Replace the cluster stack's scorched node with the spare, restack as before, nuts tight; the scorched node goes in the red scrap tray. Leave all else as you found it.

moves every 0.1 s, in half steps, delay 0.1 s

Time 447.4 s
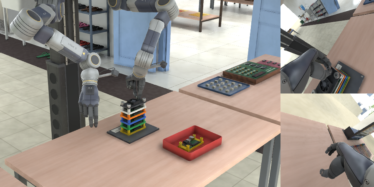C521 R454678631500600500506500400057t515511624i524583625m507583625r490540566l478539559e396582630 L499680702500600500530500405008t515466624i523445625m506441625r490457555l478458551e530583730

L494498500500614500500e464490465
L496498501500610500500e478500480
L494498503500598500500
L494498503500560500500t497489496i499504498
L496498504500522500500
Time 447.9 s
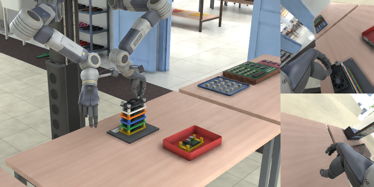C521 R454678631500600500506500400057t515511624i524583625m507583625r490540566l478539559e396582630 L499680702500600500431500427009t515467624i523445625m506441625r490457555l478458551e521581722

hold
hold
L496498504499498501500t499494499i500502500m500503499
L496498504499494501500t501500500i500499500m500501500
L496498504500490500500t500501500i500499500m500499500
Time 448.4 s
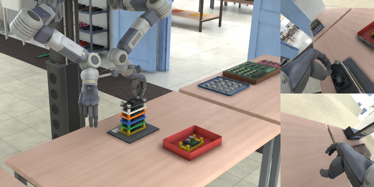C521 R454678631500600500506500400057t515511624i524583625m507583625r490540566l478539559e396582630 L499680702500600500429500430010t515467624i524444625m506441625r490457555l478458551e521580721

L496498504500478500500t500503500i500497500m500497500
L497500503499442501500t499503500i500497500m500496500
L499500501499406501500t499503500i500497500m500496500
L500500503500392500500t500501500i500497500
L500500503500388500500
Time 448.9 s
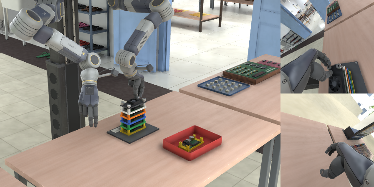C521 R454678631500600500506500400057t515511624i524583625m507583625r490540566l478539559e396582630 L498680702500600500474500403019t515472625i524439625m506436625r490457555l478458551e524583724

L500500503499388501500i500497500r500501502l500501501
L500498503499390501500i500497500m500499500r500502504l500502504
L500498503500390500500r500503505l501502506
L500500503500388500500r500501506l500501504
L500500503500388500500i500499500l500500503
